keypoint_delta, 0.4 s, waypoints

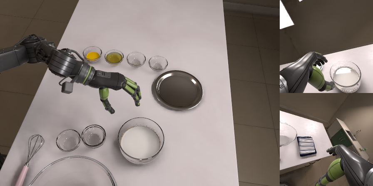R -512 441 71, 0 100 0, 61 0 -80, 96, tips 15 -12 123, 21 106 124, 4 106 125, -13 107 122, -28 104 102. L -17 679 442, 40 86 -30, -91 36 -18, 68, tips 15 -5 124, 21 -89 126, 4 -88 125, -12 -88 121, -28 -91 109. Camera 839, 4 81 59, 100 -5 0

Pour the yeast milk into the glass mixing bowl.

R500500500500500500500500500 L490496469500513542504495491t499501500i500499499m500500500r500500500l500500501
